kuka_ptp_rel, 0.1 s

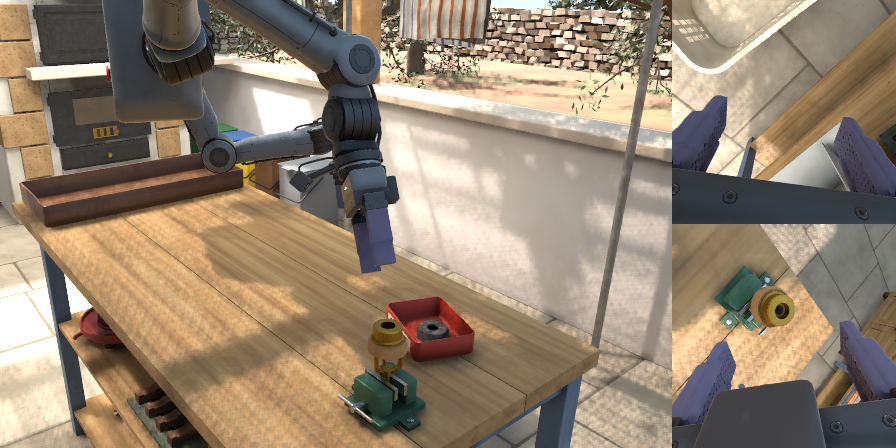R joints 18 122 -49 114 -58 -14 109, 250 -714 1014, 2 -52 -85, -15 -84 51, 94. L joints 15 -2 -5 88 18 -98 133, 525 210 778, 7 -6 -100, -58 -82 1, 94. Torso joints 418. Camera -48 -1444 1370, 29 89 -36, 95 -31 1

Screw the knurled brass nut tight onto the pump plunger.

R: PTP_REL {A1 -1.49, A2 0.34, A3 1.19, A4 1.75, A5 -0.88, A6 -2.76, A7 -2.95}
